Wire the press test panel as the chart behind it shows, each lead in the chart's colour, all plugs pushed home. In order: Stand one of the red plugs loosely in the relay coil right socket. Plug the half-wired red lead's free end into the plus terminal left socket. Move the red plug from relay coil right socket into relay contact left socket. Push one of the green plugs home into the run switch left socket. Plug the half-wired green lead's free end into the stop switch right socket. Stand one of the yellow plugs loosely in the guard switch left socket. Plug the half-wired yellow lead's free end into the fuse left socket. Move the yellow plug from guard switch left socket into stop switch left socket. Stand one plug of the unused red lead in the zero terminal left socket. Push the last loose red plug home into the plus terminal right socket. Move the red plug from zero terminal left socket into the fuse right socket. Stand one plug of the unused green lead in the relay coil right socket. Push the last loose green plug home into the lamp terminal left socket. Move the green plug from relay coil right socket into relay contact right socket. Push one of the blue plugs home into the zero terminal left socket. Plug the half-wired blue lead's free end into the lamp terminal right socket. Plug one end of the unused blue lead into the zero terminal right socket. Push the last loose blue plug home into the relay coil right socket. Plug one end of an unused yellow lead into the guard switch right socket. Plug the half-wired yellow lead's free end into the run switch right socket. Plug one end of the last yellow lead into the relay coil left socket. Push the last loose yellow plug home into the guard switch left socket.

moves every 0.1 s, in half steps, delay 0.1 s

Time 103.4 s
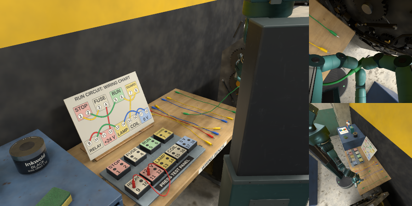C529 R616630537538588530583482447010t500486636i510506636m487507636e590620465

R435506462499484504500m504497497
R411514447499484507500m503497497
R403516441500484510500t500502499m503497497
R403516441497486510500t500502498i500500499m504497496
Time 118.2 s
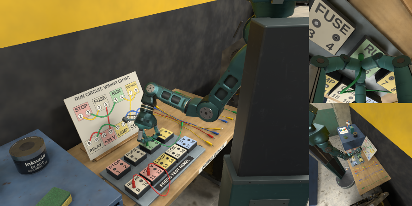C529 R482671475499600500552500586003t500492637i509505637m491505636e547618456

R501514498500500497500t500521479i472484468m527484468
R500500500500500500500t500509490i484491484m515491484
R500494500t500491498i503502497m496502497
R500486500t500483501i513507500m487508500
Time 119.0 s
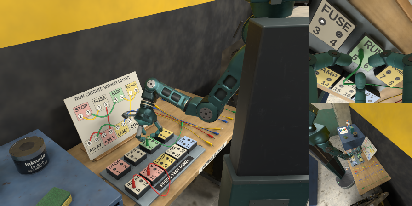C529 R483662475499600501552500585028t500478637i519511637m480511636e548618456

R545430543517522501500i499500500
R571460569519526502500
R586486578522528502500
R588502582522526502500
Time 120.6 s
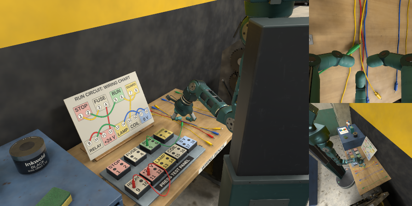C529 R530671523507587549592475530025t500480637i518510637m482510637e574626443

hold
hold
R498500499
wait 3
R497518513
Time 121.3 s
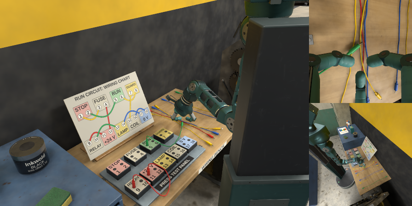C529 R530671523507587549592475530025t500480637i518510637m482510637e574626443

R495536525500498500500
R496548527500496500500
R497552523502496501500
R497546513
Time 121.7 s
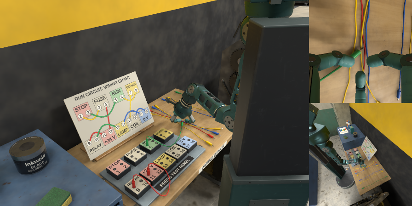C529 R529679528507587549591475532025t500480637i518510637m482510637e572625447

R500536503500498500500
R500522500
R500510500
hold
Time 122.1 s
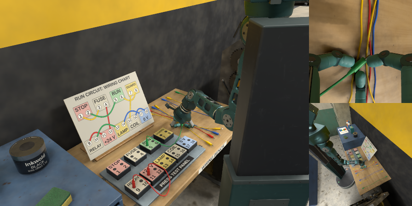C529 R529686529506587550591475533024t500480637i518510637m482510636e572625448

Rt500502500i497498500m502499500
Rt500505500i495497500m504498500
Rm504498500
R500502500t500504500i496498500m504498500
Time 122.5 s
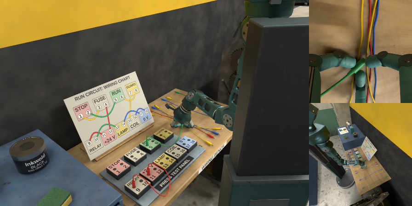C529 R529686529506587550591475533017t500484637i514508637m485509636e572625448

Rt500500499i498499499m501499499
Rt500502498i496498497m503498498
Rt500503497i494497495m505497496
R500494500t500503498i495497496m504498497
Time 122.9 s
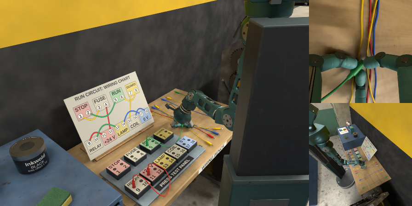C529 R529686529506587550591475533012t500485635i512507636m487507635e572625448

R500488500t500502499i496498498m503498499
R500478500i497498499
R500470500
R500464500
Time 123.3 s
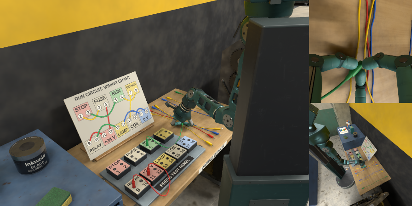C529 R529683529506587550591475533011t500486635i511506636m488507635e572625448

R500466500
R500478500
Ri498498498
Rm502498498
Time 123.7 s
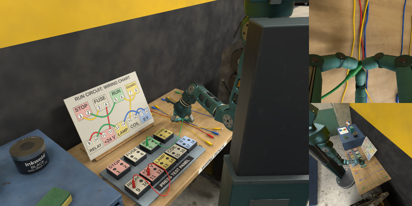C529 R529677529506587550591475533011t500486635i510506636m488507635e572625448

Ri498498498m502498498
R500504500i498498498m502498498
R500518500i498498498m502498499
R500534500i498498498m502498499
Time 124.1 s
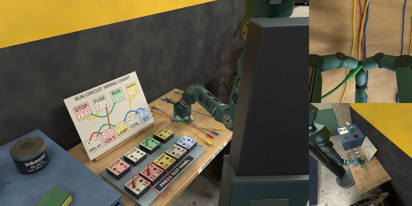C529 R529679529506587550591475533011t500486635i510506636m488507635e572625448

R499538502i498498498m502498499
R499532502i499498499m501498499
R500518500t500501500i500499500m501499500
Rt500499500i501500500m499500500
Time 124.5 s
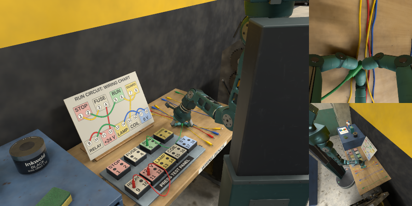C529 R529685529506587550591475533011t500486635i511506636m488507635e572625448

Rt500498500i501501500m499501500
Rt500498500i502501500m498501500
Rt500497500i503502500m498501500
Rt500497500i505503500m497502500
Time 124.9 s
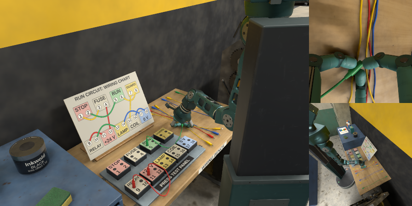C529 R529685529506587550591475533015t500483636i512507636m486508636e572625448

Ri505503500
Rt500498501m498501501
hold
R500498500
R500486500
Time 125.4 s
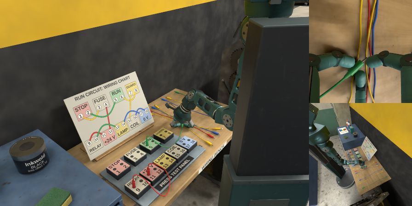C529 R529685529506587550591475533023t500480637i517510636m483510636e572625448

R501476498
R501470493m499500500
R503468487
R505464481
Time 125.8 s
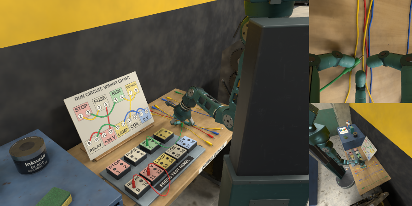C529 R529680528506587550591475533024t500480637i517510636m483510636e573625446

R506462477
R505466481
R503474487
R501486493
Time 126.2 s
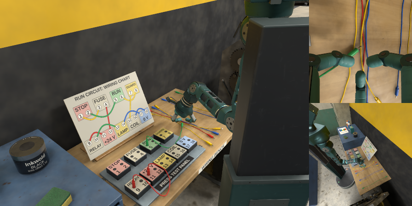C529 R530672524506587550591475533024t500480637i517510636m483510636e574626443

hold
hold
R498518509500494500500
R497536516500488500500
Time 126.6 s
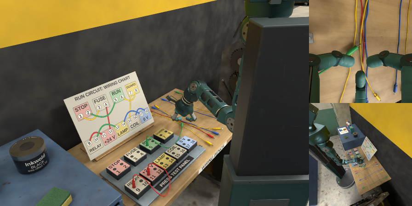C529 R530672523505587550591475534024t500480637i517510636m483510636e574626443

R498548519500484500500
R497552516500484500500
R498546509
R499534502
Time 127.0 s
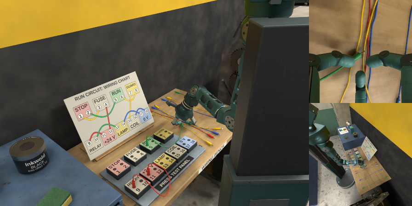C529 R530682527500587550587475543024t500480637i517510636m483510636e573625446

R500520500500498500500
R500510500
hold
R501502498
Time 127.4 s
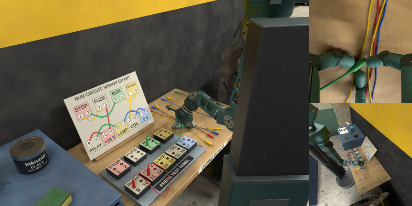C529 R529686527500587550586475544024t500480636i517510636m483510636e573625447

Rt500503500i498499500m502499500
Rt500505500i496498500m504498500
hold
Rt500504500i496498500m504498500
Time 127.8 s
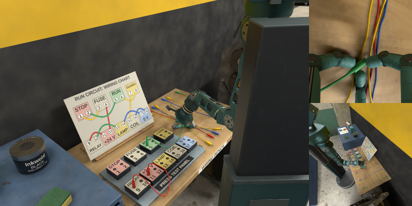C529 R530686527500587550586475544018t500483636i515509636m485509636e573625447

Rt500500499i499499499m501499499
Rt500501498i497498498m503498497
Rt500501498
R500494500t500503499i496498498m504498498
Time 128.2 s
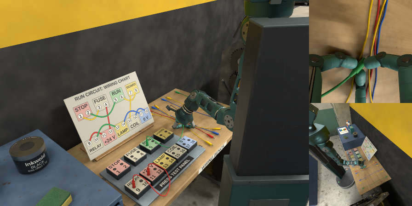C529 R530686527500587550586475544014t500485635i513508635m487508635e573625447

R500488500
R500478500i498499499
R500470500i500500501m502498499
R499464502t500503498m503498498
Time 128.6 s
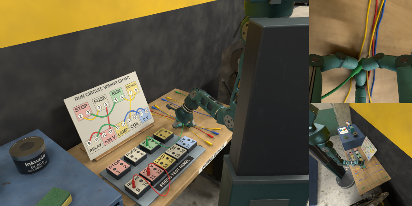C529 R530683527500587550586475544011t500485636i510506634m488507635e573625446

R500466500
R500478500t500504498i499499500m504497498
Rt500503499i500499500m502498499
Rm502498499
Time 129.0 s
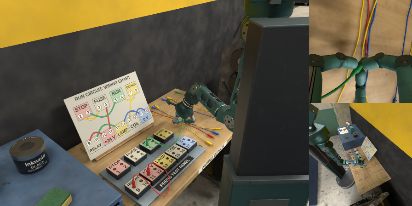C529 R530677527500587550586475544010t500486636i511506635m488507635e573625446

Rt500503498i500499500m503497498
Rt500502499i501500501m502498499
Rm502497499
Rm502497499
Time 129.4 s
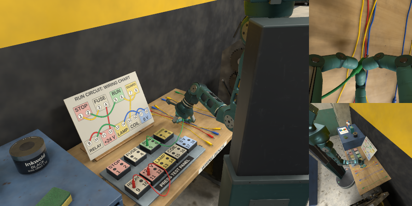C529 R530677527500587550586475544011t500486636i511506635m488507636e573625446

Rt500502498i499499499m502497498
Rm502498498
Rm502497498
Rm501497499
